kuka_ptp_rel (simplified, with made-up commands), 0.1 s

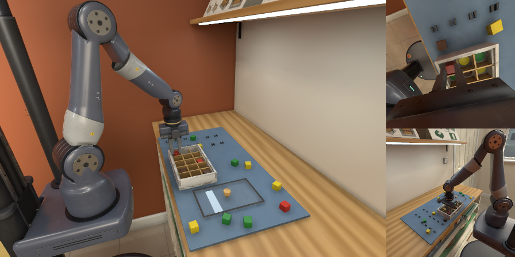R joints -27 24 109 0 46 -62, 368 160 60, 0 0 -100, 100 -1 0, 21. Torso joints 498. Base. Camera 250 -600 509, 23 88 -42, 96 -27 -5

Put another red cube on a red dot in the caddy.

PTP_REL {A1 -0.09, A2 0.15, A3 -0.03, A4 0.00, A5 -0.12, A6 0.09}
GRIP(19.3)
